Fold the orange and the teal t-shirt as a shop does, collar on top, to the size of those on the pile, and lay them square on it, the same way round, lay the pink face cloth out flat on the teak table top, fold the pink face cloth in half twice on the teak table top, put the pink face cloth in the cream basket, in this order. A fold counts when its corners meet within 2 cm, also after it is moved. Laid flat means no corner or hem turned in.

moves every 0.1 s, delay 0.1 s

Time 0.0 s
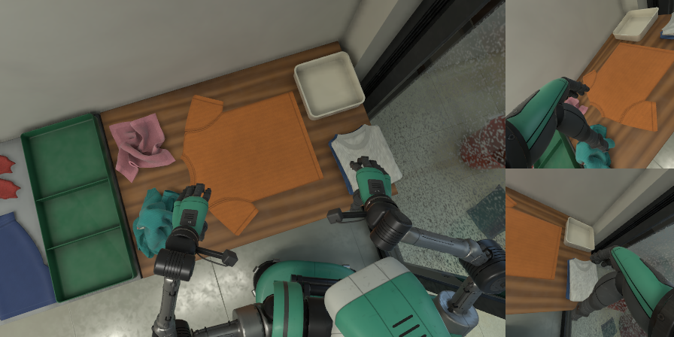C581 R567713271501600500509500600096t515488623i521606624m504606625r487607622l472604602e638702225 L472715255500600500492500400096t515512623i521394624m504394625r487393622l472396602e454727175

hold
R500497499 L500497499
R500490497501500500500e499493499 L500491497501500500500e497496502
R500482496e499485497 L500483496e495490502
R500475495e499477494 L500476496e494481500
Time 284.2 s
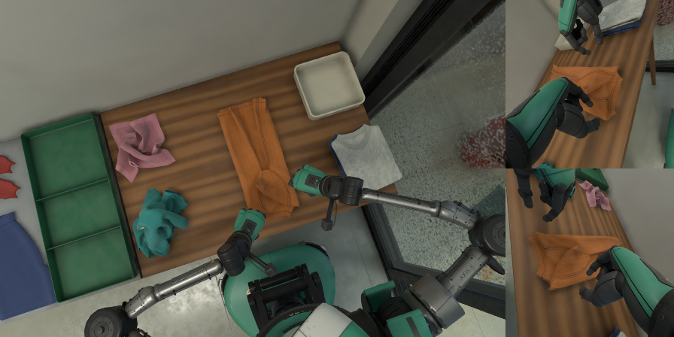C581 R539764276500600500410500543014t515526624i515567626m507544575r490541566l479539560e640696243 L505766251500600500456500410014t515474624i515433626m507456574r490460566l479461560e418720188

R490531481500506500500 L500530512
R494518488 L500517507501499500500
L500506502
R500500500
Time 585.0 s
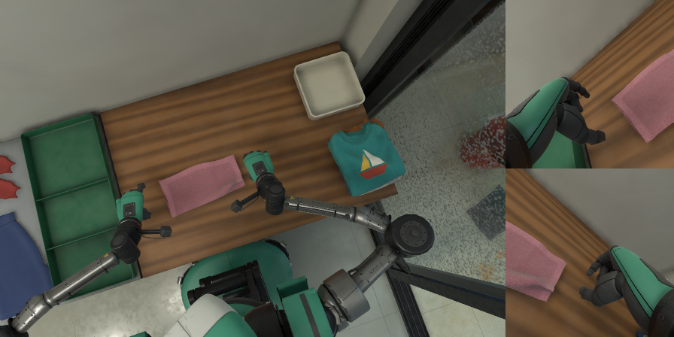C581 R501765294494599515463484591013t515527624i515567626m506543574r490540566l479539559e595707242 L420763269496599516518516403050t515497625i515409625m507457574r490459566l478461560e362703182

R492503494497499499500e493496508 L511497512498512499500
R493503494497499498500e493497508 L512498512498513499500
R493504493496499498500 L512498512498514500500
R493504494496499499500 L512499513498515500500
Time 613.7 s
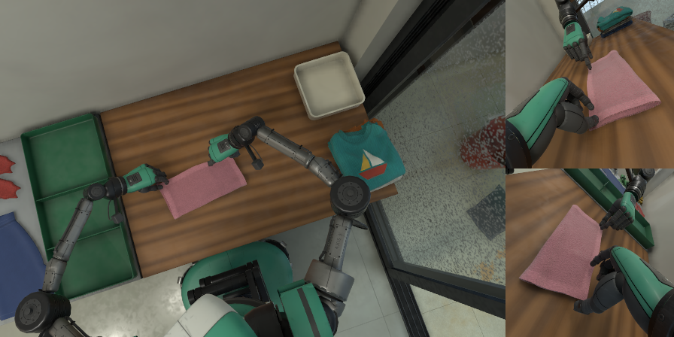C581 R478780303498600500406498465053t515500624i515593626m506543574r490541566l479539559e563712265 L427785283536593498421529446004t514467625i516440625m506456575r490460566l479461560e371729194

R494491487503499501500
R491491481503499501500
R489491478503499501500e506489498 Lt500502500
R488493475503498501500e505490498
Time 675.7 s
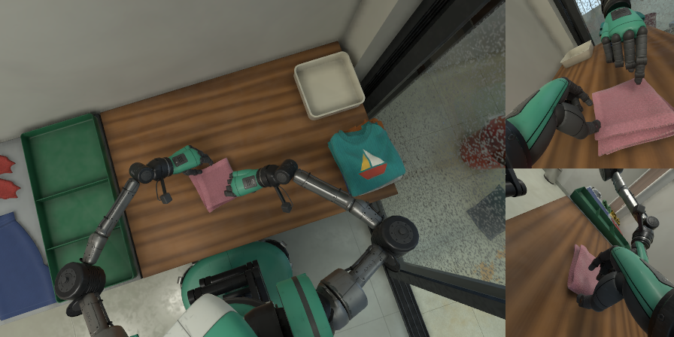C581 R490778278471595508408475469034t515513624i515580625m506543575r490540566l479539560e594724240 L463779296536593498421529446018t515477625i515430626m506457575r490459566l479461560e388737211

L502503499
L502503498
L501503498
L500502497
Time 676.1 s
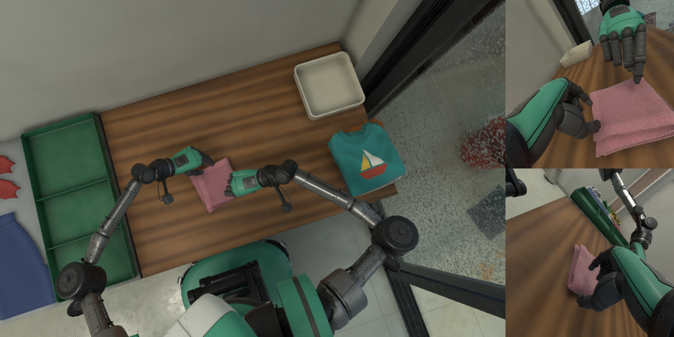C581 R490778278471595508408475469034t515513624i515580625m506543575r490540566l479539560e594724240 L464781296536593498421529446018t515477625i515430626m506457575r490459566l479461560e389738211

L499501496
L498500496
L497501496
L497500496
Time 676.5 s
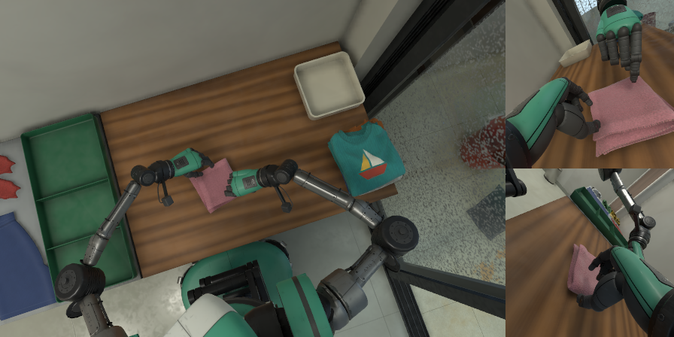C581 R490778278471595508408475469034t515513624i515580625m506543575r490540566l479539560e594724240 L463781295536593498421529446018t515476625i515430626m506457575r490459566l479461560e388738210

L497500496
hold
hold
hold
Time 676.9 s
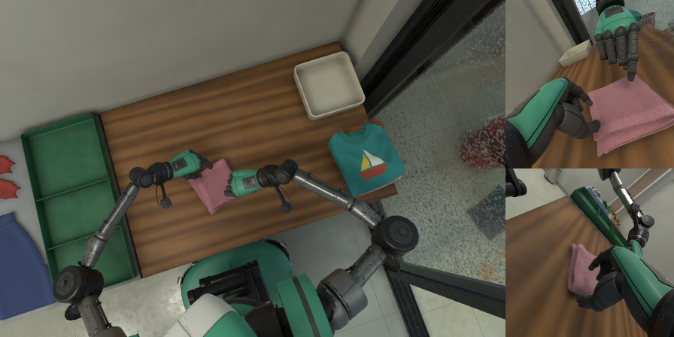C581 R490778278471595508408475469034t515513624i515580625m506543575r490540566l479539560e594724240 L462781294536593498421529446018t515476625i515430626m506457575r490459566l479461560e387738209

L500497500
L500493499
R500499499 L499490499
L499489499
R500498500499499500500 L499488500
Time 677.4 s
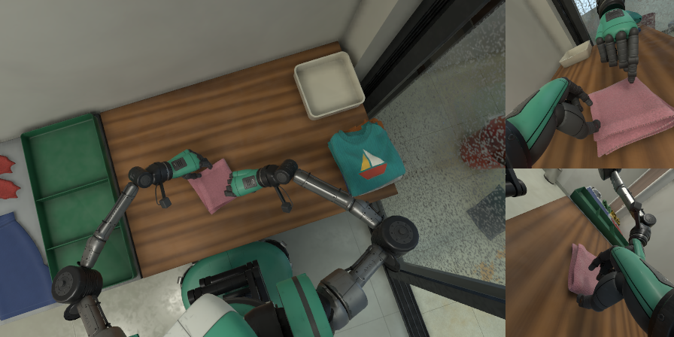C581 R490778278471595508408475469034t515513624i515580625m506543575r490540566l479539560e594724240 L462779293536593498421529446018t515476625i515430626m506457575r490459566l479461560e386738209

R500498501498498500500 L497488499501501501500
R500498503497497498500 L489488497501501504500
R500498504495495497500e490502511 L481489495501502506500
R499498506494494496500 L470489493501502506500
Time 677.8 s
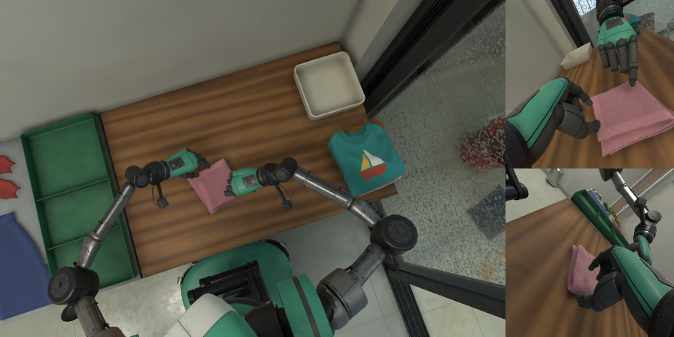C581 R490778278472596505409475468034t515513624i515580625m506543575r490540566l479539560e593724241 L460775293534594499420528447018t515476625i515430626m506457575r490459566l479461560e384735208

R499498507493493496500 L462489491501502506500e482486487
R499499508493494496500 L458490490501502507500e480485484
R499499508494494497500 L458491489501502507500e482487484
R499500507497494497500 L461494489501502507500e485490484
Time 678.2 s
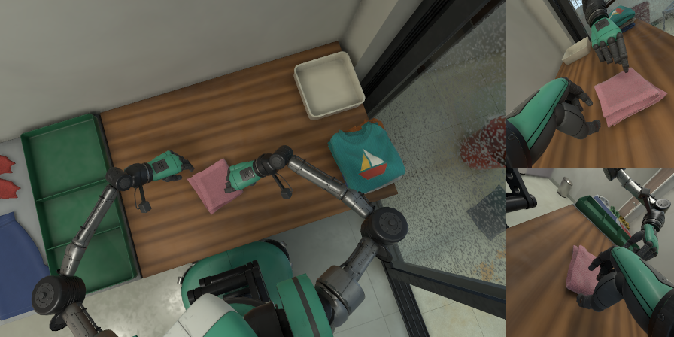C581 R490777281477597494411477462034t515513624i515580625m506543575r490540566l479539560e587726246 L446771290525597500417522449018t515476625i515430626m506457575r490459566l479461560e377730204

R499500506499495498500 L463494491502501507500
R500502506500496499500 L466495491502501506500
R500503505500496500500 L467496491501501506500
R500504504500496500500 L469496492501501505500
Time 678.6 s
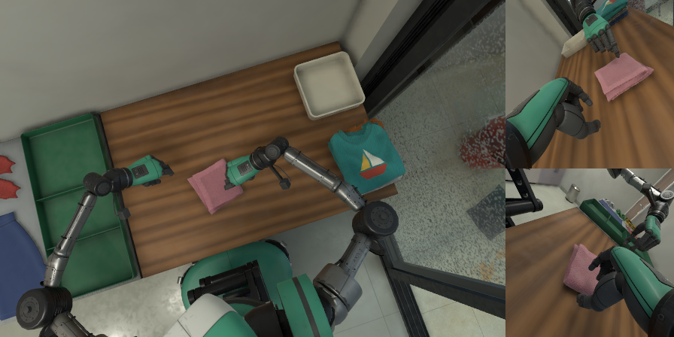C581 R490777283480598490413478456034t515513624i515580625m506543575r490540566l479539560e583728250 L430768286516599503414515451018t515476625i515430626m506457575r490459566l479461560e372727197

R499503504501496499500 L472497493501501505500
R500504503501497499500 L476498493501501504500
R500503503 L481499495501501503500
R500502501500499500500 L489499497500500502500
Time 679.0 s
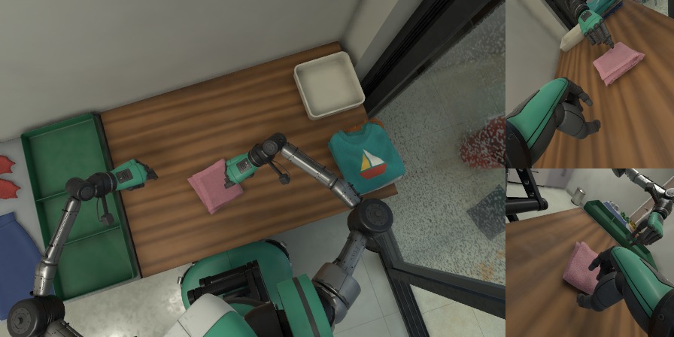C581 R489779285482598490415479452034t515513624i515580625m506543575r490540566l479539560e580729252 L418767283509599504413510452018t515476625i515430626m506457575r490459566l479461560e368725192

hold
hold
L500500500
hold
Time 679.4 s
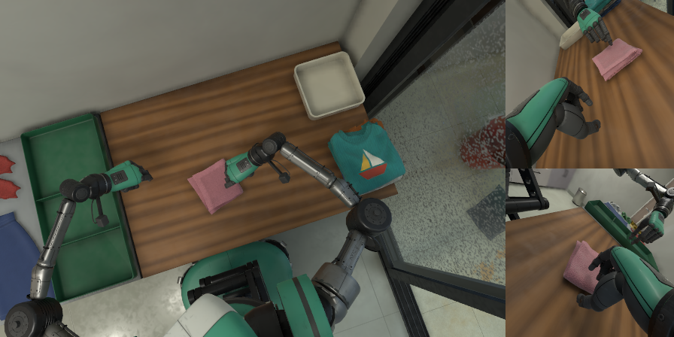C581 R489780285482598489416479451034t515513624i515580625m506543575r490540566l479539560e580729252 L415767282508600504412509452018t515476625i515430626m506457575r490459566l479461560e368724191

R500500500
R500502500
R500505500
R500507500
R500507500
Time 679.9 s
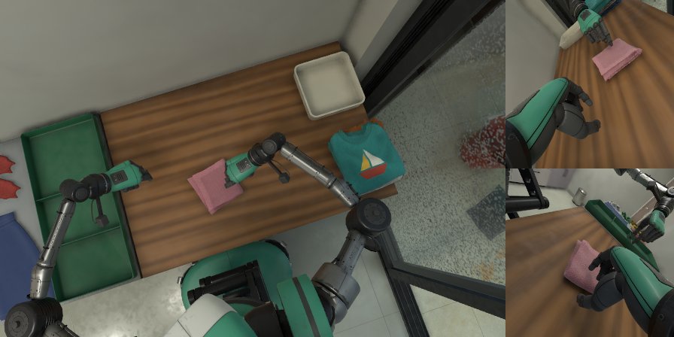C581 R489781285482598489416479451034t515513624i515580625m506543575r490540566l479539560e580729252 L415767282508600504412509452018t515476625i515430626m506457575r490459566l479461560e368724191

R500507500
R500507500
R500506500500500499500
R500504500
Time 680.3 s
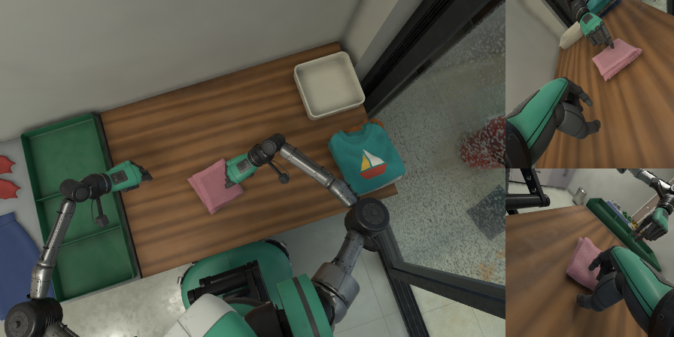C581 R489784286482598489416479451034t515513624i515580625m506543575r490540566l479539560e579731252 L415767282508600504412509452018t515476625i515430626m506457575r490459566l479461560e368724191

hold
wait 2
R499500499500500501500t500505500i500495500
R497500499
R497499498499500502500t500505500i500495500
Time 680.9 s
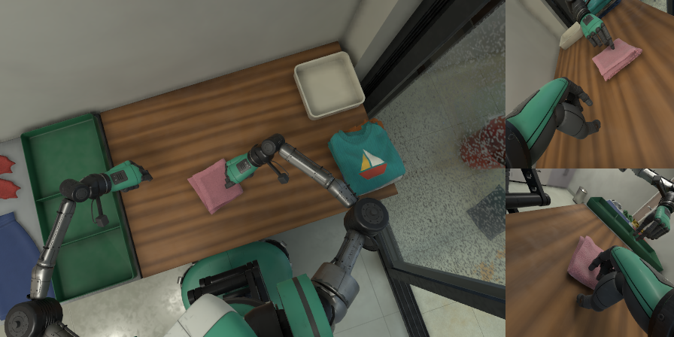C581 R489784286482598489415479451033t515514624i515579625m506543575r490540566l479539560e579731252 L415767282508600504412509452018t515476625i515430626m506457575r490459566l479461560e368724191

R497499498499500502500t500504500i500494500
R498500498499500503500t500504500i500494500
R497500498498500503500t500504500i500494500
R498500499498500503500t500504500i500494500
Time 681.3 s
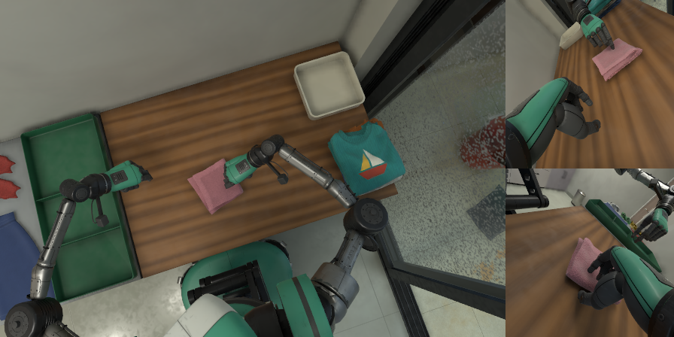C581 R488784285479597488416476451023t515520624i515573626m506543575r490540566l479539560e578732252 L415767282508600504412509452018t515476625i515430626m506457575r490459566l479461560e368724191

R498500499498500503500t500504500i500494500
R498500499498500504500t500504500i501494500
R497500498497500505500t500504500i501493500
R498501498497500506500t500504500i501493500
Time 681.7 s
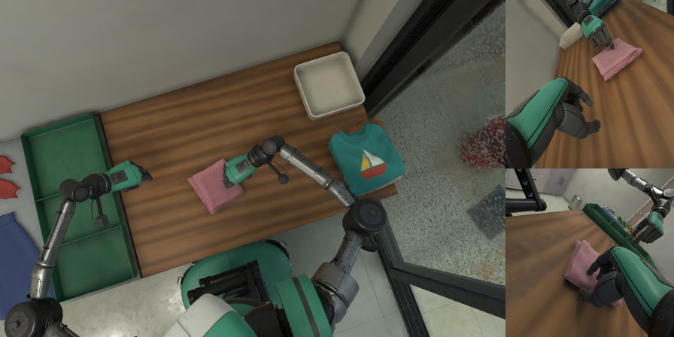C581 R487784284475596485417471452016t515524624i515567626m506543575r490540566l479539560e578733251 L415767282508600504412509452018t515476625i515430626m506457575r490459566l479461560e368724191

R498500498496500506500t499505500i500493500
R498500499495500508500t500505500i501492499
R498501499495500508500t500505500i501492499
R499501499496500506500t501506499i501492499
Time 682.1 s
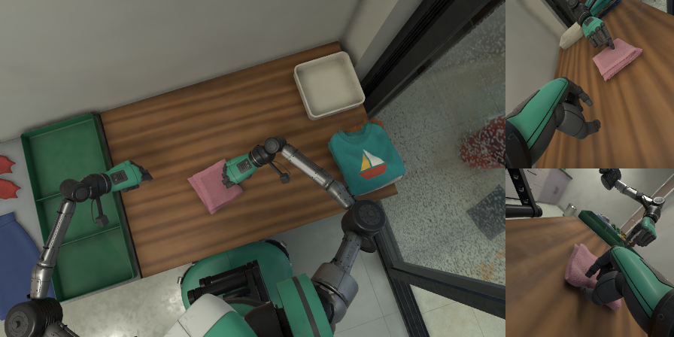C581 R485784284466592480421461454009t514528625i516560626m506543575r490540566l479539560e578735251 L415767282508600504412509452018t515476625i515430626m506457575r490459566l479461560e368724191

R500501499498500504500t501507499i501493499
Rt501505499i500497499
Rt501508498i501491497m500500499l500500499
Rt501514496i502485495m500500497r500500497l500500497
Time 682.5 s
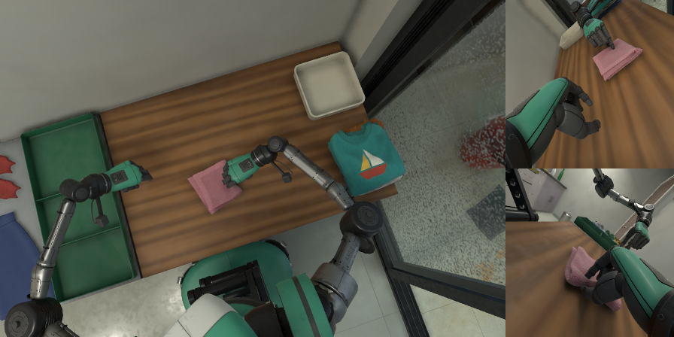C581 R485784283460589477423454455007t514529625i516558627m506543575r490540566l479539560e577737250 L415767282508600504412509452018t515476625i515430626m506457575r490459566l479461560e368724191

Rt502518495i503481493
Rm500500497r500500497l501500497
Rm500500497r500500497l501501498
Rm500500497r500500497l501501498
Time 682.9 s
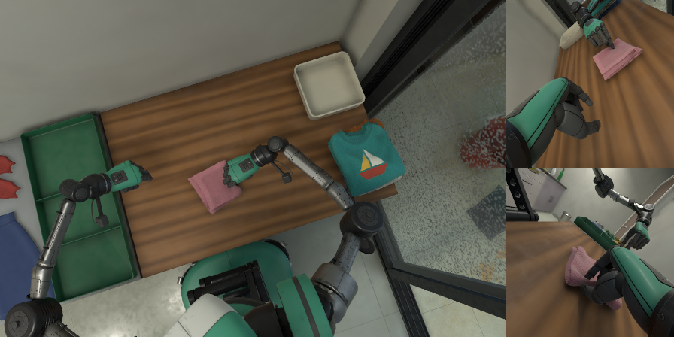C581 R485784283460589477423454455002t516532624i516554626m506543572r490540563l479540557e577737250 L415767282508600504412509452018t515476625i515430626m506457575r490459566l479461560e368724191

Rm500500497r500500497l500500498
Rm500500497r500500497l500500498
R500499500m500500497l500500498
R500496500500500499500m500500497r500501498l500501498
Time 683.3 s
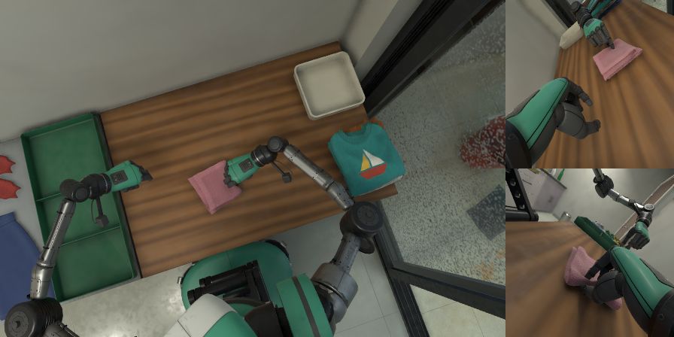C581 R485784283460589477423454455002t516532625i516554626m506543568r491540559l479540554e577737250 L415767282508600504412509452018t515476625i515430626m506457575r490459566l479461560e368724191

R499493499m500500497l500501498e502493502
R499491499501500498500
R498489499m500501498r499501499l500501499
R498488499501500498500
